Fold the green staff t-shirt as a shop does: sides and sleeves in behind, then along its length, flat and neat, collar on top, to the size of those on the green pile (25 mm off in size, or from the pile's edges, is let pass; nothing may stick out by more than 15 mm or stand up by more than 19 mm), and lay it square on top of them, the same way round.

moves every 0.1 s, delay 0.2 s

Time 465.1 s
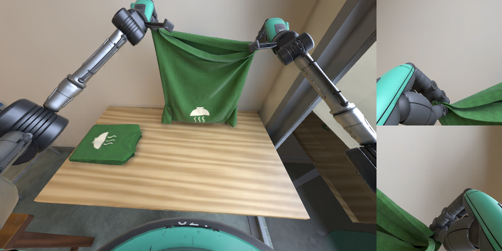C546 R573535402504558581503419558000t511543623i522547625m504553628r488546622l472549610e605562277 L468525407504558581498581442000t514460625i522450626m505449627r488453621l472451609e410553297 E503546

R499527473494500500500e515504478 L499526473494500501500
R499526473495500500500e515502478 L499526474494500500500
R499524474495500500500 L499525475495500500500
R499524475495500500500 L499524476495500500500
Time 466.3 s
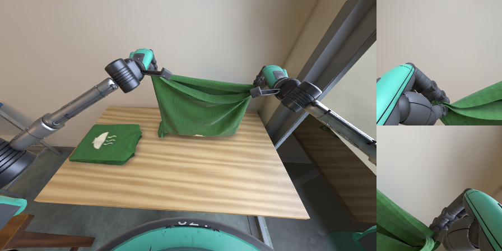C546 R571567372503574567503433574000t511544623i522548625m504553628r488546622l472549610e619564252 L467556377503574567497567426000t514460624i522450626m505449627r488453621l472451609e395563281 E503546

R499519481495500500500 L499519481495500501500
R499512487 L499512488
hold
R500500500499500500500 L500500500
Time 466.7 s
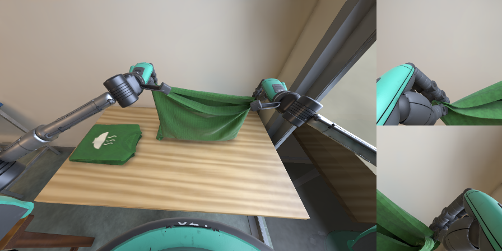C546 R571575363503578562503438578000t511544623i522548625m504553628r488546622l472549610e621562247 L466564368503578562497562422000t514460624i522450626m505449627r488453621l472451609e392564276 E503546

hold
L500499500
R500500499
hold
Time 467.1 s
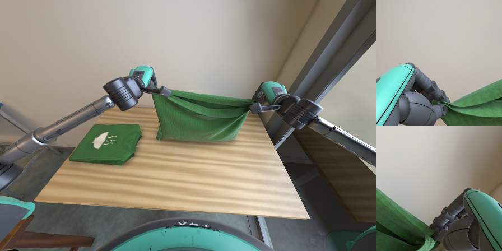C546 R571575363503579561503438579000t511544623i522548625m504553628r488546622l472549610e621562247 L466565368503579562497562422000t514460624i522450626m505449627r488453621l472451609e392564276 E503546

hold
hold
hold
hold
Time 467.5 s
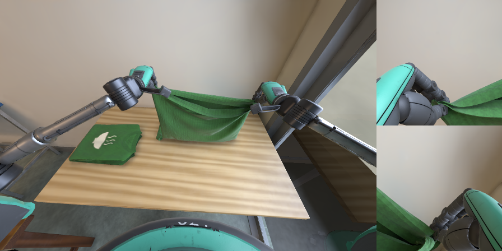C546 R571575363503579561503438579000t511544623i522548625m504553628r488546622l472549610e621562247 L466564368503579562497562422000t514460624i522450626m505449627r488453621l472451609e392564276 E503546

hold
hold
hold
hold
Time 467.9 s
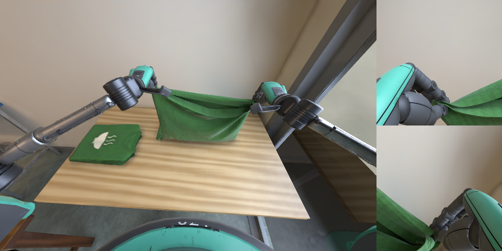C546 R571575363503579561503438579000t511544623i522548625m504553628r488546622l472549610e621562247 L466564368503579562497562422000t514460624i522450626m505449627r488453621l472451609e392564276 E503546

hold
hold
hold
hold
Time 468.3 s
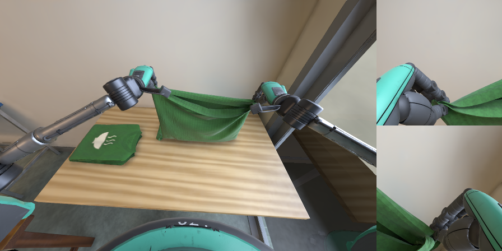C546 R571575363503579561503438579000t511544623i522548625m504553628r488546622l472549610e621562247 L466564368503579562497562422000t514460624i522450626m505449627r488453621l472451609e392564276 E503546

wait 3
R500499501 L500500501
R501499502 B498500500
R501500503 L500500503 B497500500
R500500503 L500499504 B495500500
R500499504 L500499504 B495500500
R501499506 L500499506e501497504 B493500500
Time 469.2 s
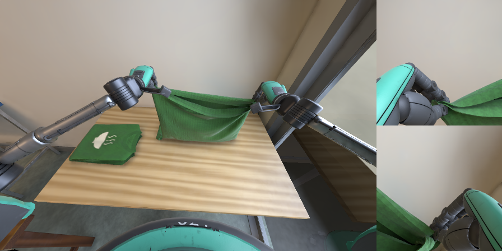C546 R571575364503579561503439579000t511544623i522548625m504553628r488546622l472549610e621563247 L466565369503579562497562422000t514460624i522450626m505449627r488453621l472451609e392564276 E503546

R501499508e498501506 L501499507 B492500500
R501500509e497501507 L500500509 B491500500
R501499510e496502508 L501499509 B490500500
R500500510 L501500511 B489500500
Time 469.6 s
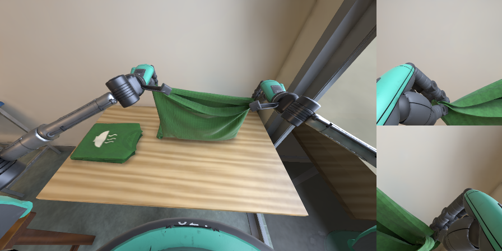C546 R572575367503579561503439579000t511544623i522548625m504553628r488546622l472549610e620564249 L467564372503579562497562421000t514460624i522450626m505449627r488453621l472451609e393563278 E503546

R501499512 L501500512 B487501500
R501499512 L500499513 B486501501
R501499513 L500499513 B485500501
R501499514 L500499514 B485500500
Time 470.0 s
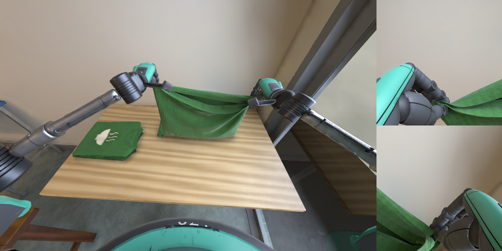C546 R572576372503579561503439579000t511544623i522548625m504553628r488546622l472549610e618566252 L467565377503579562496562421000t514460624i522450626m505449627r488453621l472451609e395564280 E503546

R501499515 L502499515 B485500500
R502500516 L502499516 B484500500
R501500517 L501500517 B483500500
R501500517 L501500516 B483501500
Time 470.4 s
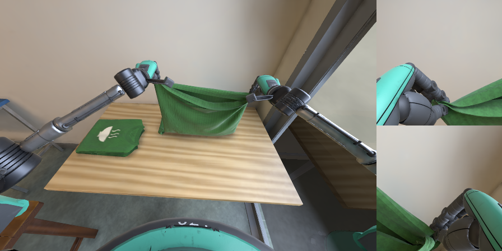C546 R572575378503579561503439579000t511544623i522548625m504553628r488546622l472549610e615567257 L467565383503579562496562421000t514460624i522450626m505449627r488453621l472451609e399564283 E503546

R501499516 L500499516 B483501500
R501499516 L500499517 B482500501
R502500517 L501499518 B481500500
R502500517 L502499517 B482500500
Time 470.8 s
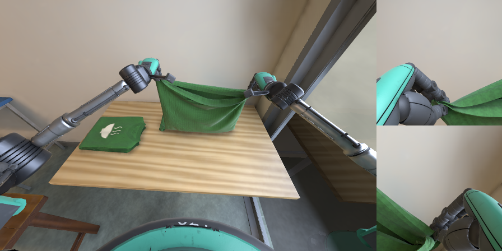C546 R573575385503579561503439579000t511544623i522548625m504553628r488546622l472549610e612569262 L468565390503579562496562421000t514460624i522450626m505449627r488453621l472451609e403564286 E503546

R502500517 L502499516 B482500500
R501499518 L501499517 B482500501
R501499518 L501500518 B482500501
R501499516 L500500517e507495508 B483501500
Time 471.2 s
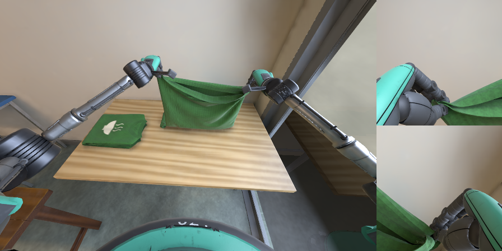C546 R573576392503579561503439579000t511544623i522548625m504553628r488546622l472549610e608569268 L468565397503579562496562422000t514460624i522450626m505449627r488453621l472451609e407564290 E503546

R501499516 L501499516 B483501500
R502500515 L501499515 B484500500
R502498515e493495511 L501499515 B484500500
R502500514e493495511 L501500514 B485500500
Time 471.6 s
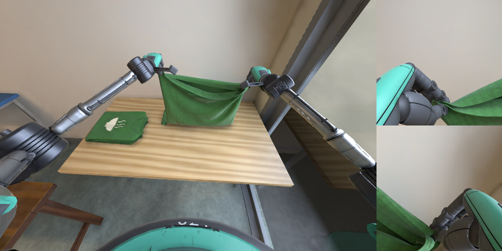C546 R574575399503579561503439579000t511544623i522548625m504553628r488546622l472549610e604568273 L469564404503579562496562422000t514460624i522450626m505449627r488453621l472451609e410562293 E503546

R502500514e493496510 L501499514500501500500 B486500500
R500500512e493497510 L500500512 B487500501
R500500512 L501500512 B487501500
R501500511 L501500511 B488501500
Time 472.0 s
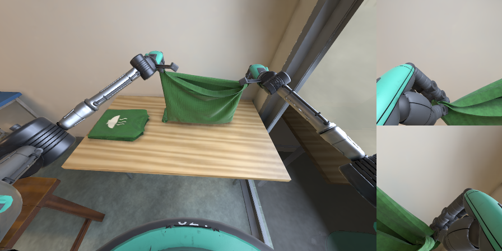C546 R574575405503579562503438579000t511544623i522548625m504553628r488546622l472549610e601567277 L469564410503579562496562422000t514460624i522450626m505449627r488453621l472451609e414561296 E503546

R501499510 L500499510 B490500500
R501499509 L500499509 B491500501
R501500508 L501500508 B492500500
R501501507 L501500507 B493500500
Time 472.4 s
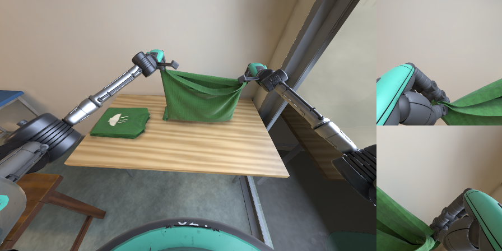C546 R575575410503579562503438579000t511544623i522548625m504553628r488546622l472549610e599566281 L470564415503579562496562421000t514460624i522450626m505449627r488453621l472451609e417559298 E503546

R500499505 L500499505 B494500500
R500499504 L500499504 B496500500
R500499502 B497500500
L500500501
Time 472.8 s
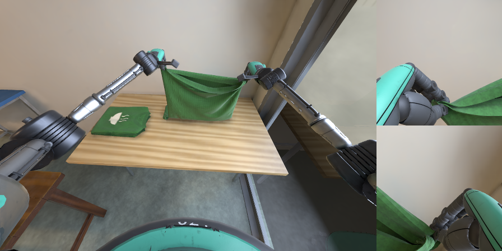C546 R575575412503579562503438579000t511544623i522548625m504554628r488546622l472549610e597565282 L470564417503579562496562421000t514460624i522450626m505449627r488453621l472451609e419559299 E503546

R500501501
hold
R500500500
hold
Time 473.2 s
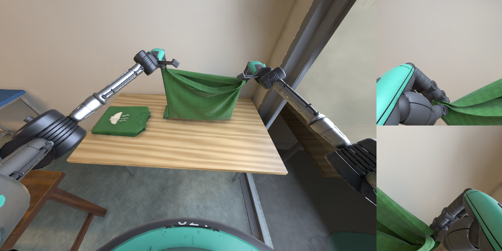C546 R575575413503579562503438579000t511544623i522548625m504554628r488546622l472549610e597565283 L470564418503579562496562422000t514460624i522450626m505449627r488453621l472451609e419559300 E503546

hold
L500499499
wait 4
R500505495 L500504495
R499511490499500500500 L499509490499500500500
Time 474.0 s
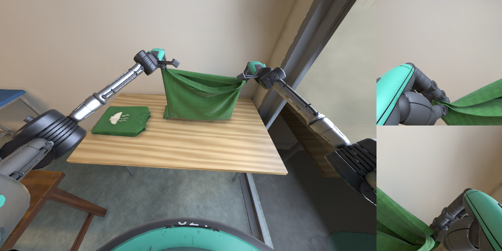C546 R575575413503579562503438579000t511544623i522548625m504554628r488546622l472549610e597565283 L470564418503579562496562422000t514460624i522450626m505449627r488453621l472451609e419559300 E503546

R499515486498500500500 L499513487498500500500
R500515485498500500500 L499514486498500500500
R500517483497500500500 L500516484498500500500
R499519482497500500500 L500517482498500500500
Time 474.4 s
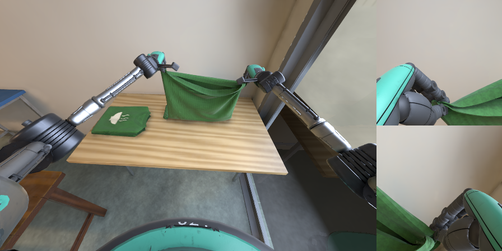C546 R575580409503580560503440580000t511544623i522548625m504554628r488546622l472549610e599568279 L470568414503579561496561421000t514460624i522450626m505449627r488453621l472451609e416562297 E503546

R500520481497500500500 L499519481497500500500
R499521480497500501500 L499520480497500500500
R499521479496500500500 L499521479497500500500
R499522478496500500500 L499522479497500501500
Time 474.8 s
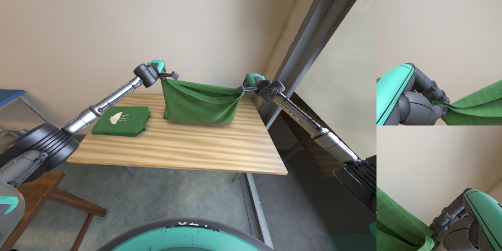C546 R574588401503582557504443582000t511544623i522548625m504554628r488546622l472549610e602571273 L470576406503581558496558419000t514460624i522450626m505449627r488453621l472451609e412566293 E503546

R500523477495500500500m502481490 L499523478496500501500e489506489
R499523477495500500500 L499523477496500500500e488505488
R499523476495500500500 L499524475496500500500
R499523475495500501500 L499525475496500500500
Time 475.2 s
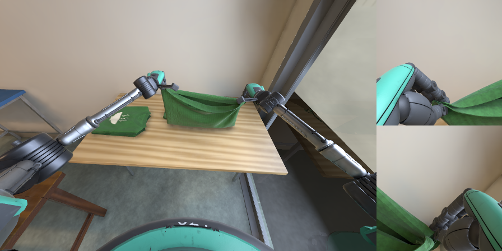C546 R574597392503585552504448585000t511544623i522548625m503553628r488546622l472549610e606574266 L469585398503584555496555416000t514460624i522450626m505449627r488453621l472451609e408569288 E503546

R499523475494500501500 L498525474495500500500
R499522475494500500500e509499486 L499525474495500500500
R499522475494500500500e510498486 L499525474495500501500
R499522474494500500500 L499526473495500501500
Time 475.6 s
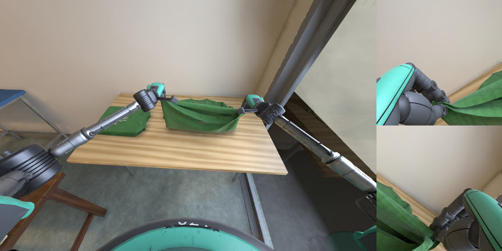C546 R574607382502589546504454589000t510544623i522548625m502553628r488546622l472549610e609575260 L469596387503587550496550413000t514460624i522450626m505449627r488453621l472451609e403573282 E503546

R499521474493500501500 L498526473495500501500
R499520474493500500500 L499526473495500500500
R499520474493500500500 L499526472495500500500e492502487
R498520474493500500500 L499526472495500500500e492501488
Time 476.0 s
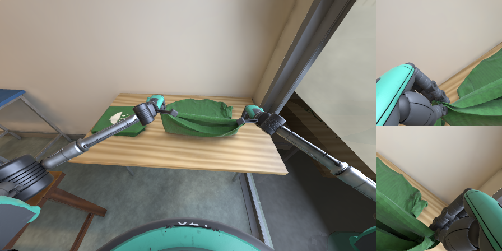C546 R573616371502593538505462592000t510544623i522548625m502553628r488546622l472549610e612574254 L468606376502590544496544410000t514460624i522449626m505449627r488453621l472451609e400575276 E503546

R498518475493500501500 L498525473494500500500
R499518475492500501500 L498526473494500500500
R499517476492500500500 L499524473494500501500
R499516477492500500500 L499523474494500501500
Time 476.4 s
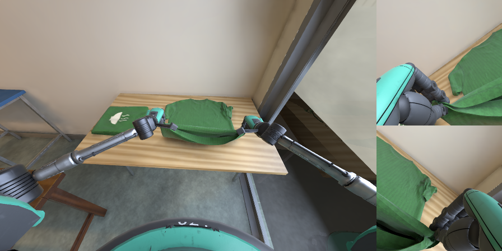C546 R573625360501596529505471596000t510544623i522548625m502553628r488546622l472549610e615573249 L468617364502593537496537407000t514460624i522449626m505449627r488453621l472451609e397576270 E503546

R499515477492500500500 L499520475495500500500
R499513479492500501500 L499519475495500500500
R499511480492500501500 L499517476495500500500
R499510481492500500500 L499516477495500501500
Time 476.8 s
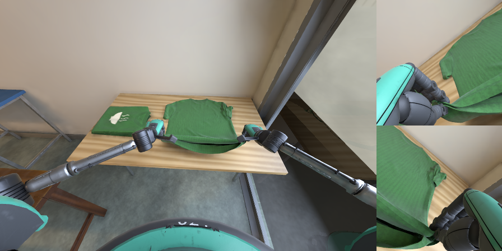C546 R572631350501598518505482598000t510544623i522548625m502553628r488546622l472549610e617572246 L467626353502595531496531405000t514460624i522449626m505449627r488453621l472451609e395578266 E503546

R499509482492500500500 L499514478495500501500
R499509483492500500500 L499513480495500500500
R500508485492500500500 L499512481496500500500e495497495
R500507485492500500500 L499511481496500500500
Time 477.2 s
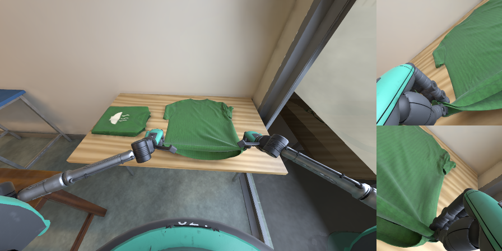C546 R572636342500600507505493600000t510544623i522548625m502553628r488546622l472549610e618570245 L467633344501597524495524403000t514460624i522449626m505449627r488453621l472451609e393578262 E503546

R499506487492500501500 L499509483496500500500
R499505487492500501500 L499509483496500500500
R499504489493499501500 L499507485497500501500
R500503490494500500500 L499506487497500501500
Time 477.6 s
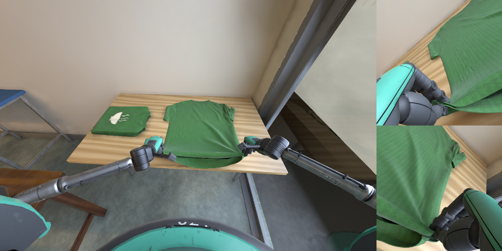C546 R572639336500600496505504600000t510544623i522548625m502553628r488546622l472549610e618569245 L467637336501598519496519402000t514460624i522449626m505449627r488453621l472451609e391577260 E503546

R500503492495500500500 L500505488497500500500
R500502493495500500500 L500505490
R500501496 L500503494499500500500
R500500498
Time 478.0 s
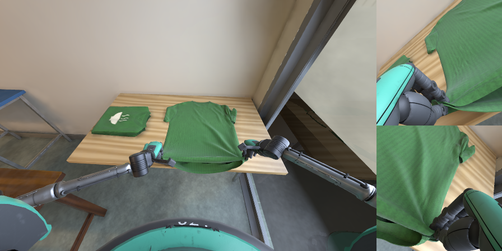C546 R571640332499599488505512599000t510544623i522548625m502553628r488546622l472549610e619569245 L466640331501599515495515401000t514460624i522449626m505449627r488453621l472451609e391577258 E503546

hold
hold
hold
hold
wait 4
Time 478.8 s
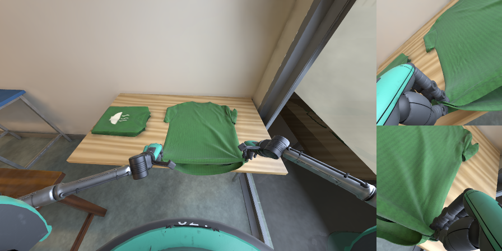C546 R571641331499599486505514599000t510544623i522548625m502553628r488546622l472549610e619569245 L466641330501599515495515401000t514460624i522449626m505449627r488453621l472451609e391577258 E503546

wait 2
R500504498501500500500 L499503497
R500508495502500500500 L499507493501500500500
R501512493504500500500 L499511490503500500500
R501513492505500500500 L500513490504501500500
R501515491506500500500e502499492 L500515488504501500500
R501517491506500500500 L499516488504500500500
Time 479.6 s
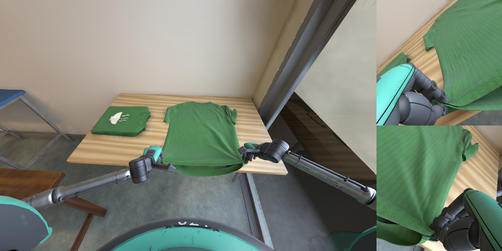C546 R572644329499600490505510599000t510544623i522548625m502553628r488546622l472549610e619569242 L466644327501599517495517402000t514460624i522449626m505449627r488453621l472451609e390579255 E503546

R501518491506500499500 L499518488505500500500
R502518492507500499500 L499518489505500500500
R501517492507500500500 L500518489505500499500
R501516492507500500500 L500517490505500499500
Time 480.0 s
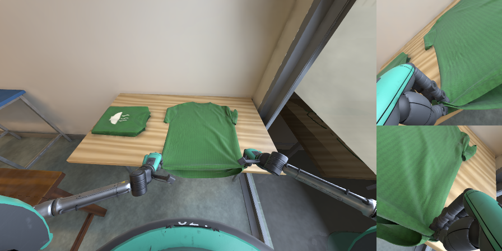C546 R572651326500600499505501600000t510544623i522548625m502553628r488546622l472549610e619570238 L466651323501597523495523403000t514460624i522449626m505449627r488453621l472451609e391581251 E503546

R501515493507500499500 L499516491505500500500
R502514494507500499500 L499515492505500500500
R501512495506500500500 L500513494505500500500e504505497
R501510496504500500500 L500511495504500500500
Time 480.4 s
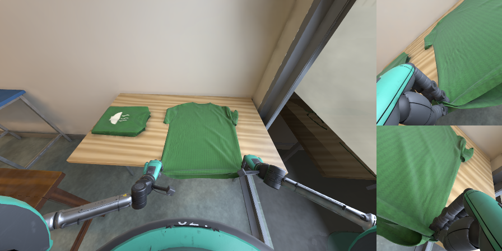C546 R573658324501600509505491600000t510544623i522548625m502553628r488546622l472549610e618573234 L466657319502595530495530405000t514460624i522449626m505449627r488453621l472451609e393584247 E503546

hold
R501502499501500500500
L500500500
hold
